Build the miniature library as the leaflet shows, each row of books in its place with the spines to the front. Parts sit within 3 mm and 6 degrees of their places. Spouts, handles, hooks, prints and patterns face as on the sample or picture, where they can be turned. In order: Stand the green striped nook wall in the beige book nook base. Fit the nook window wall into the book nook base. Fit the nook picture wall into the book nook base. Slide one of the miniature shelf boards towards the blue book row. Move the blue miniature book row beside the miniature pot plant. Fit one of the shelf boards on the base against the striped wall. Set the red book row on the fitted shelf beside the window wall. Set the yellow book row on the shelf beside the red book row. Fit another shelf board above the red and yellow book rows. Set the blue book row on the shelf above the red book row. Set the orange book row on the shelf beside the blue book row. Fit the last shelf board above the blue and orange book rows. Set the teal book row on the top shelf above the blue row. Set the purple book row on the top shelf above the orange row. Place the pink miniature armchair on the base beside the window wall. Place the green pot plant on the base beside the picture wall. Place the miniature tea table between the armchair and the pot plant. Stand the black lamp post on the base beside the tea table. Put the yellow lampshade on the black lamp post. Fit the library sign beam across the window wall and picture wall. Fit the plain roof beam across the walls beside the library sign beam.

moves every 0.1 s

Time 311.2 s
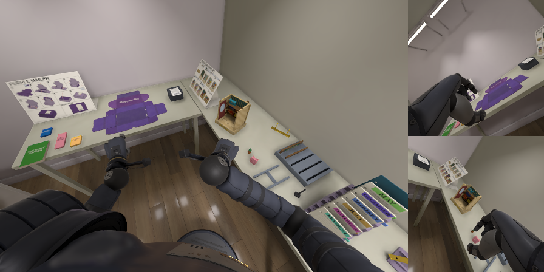C550 R512616325510596525532473591020t515523625i515571626m507543574r490540566l478539560e566616269 L401624339467571562533571437028t514482624i515424626m506456574r490460566l479461560e404614215 E512550

E422514
hold
hold
hold
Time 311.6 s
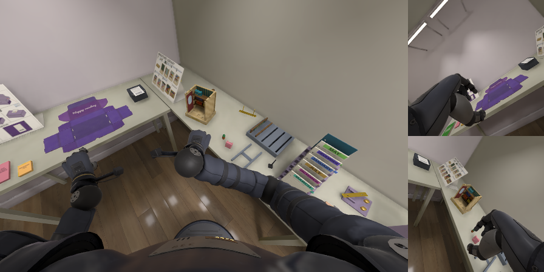C552 R492615326505596527513473595020t515523625i515571626m507543574r490540566l478539560e556616282 L380624317455571554545571445028t514482624i515424626m506456574r490460566l479461560e409614197 E500552

hold
hold
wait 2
R505491503e497502498
R510481508e493504494
